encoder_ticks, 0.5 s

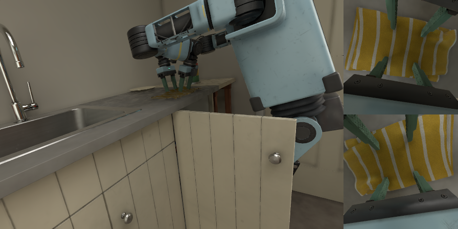R joints 99 8 -87 73 91 -93 -110, 485 1 940, -19 1 -98, 8 100 0, 66. L joints 99 17 -95 120 59 -92 99, 391 9 939, 34 -2 -94, -7 -100 0, 66. Torso joints 468. Base. Camera -94 836 1064, 56 -78 -26, -83 -55 -12
3175,2138,1056,2883,3086,992,797,66,3172,2239,972,3408,2716,1006,3175,66,468,0,0,2048

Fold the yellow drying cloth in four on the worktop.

3160,2132,1050,2870,3073,1003,783,66,3155,2237,957,3400,2693,1014,3181,66,468,0,0,2048
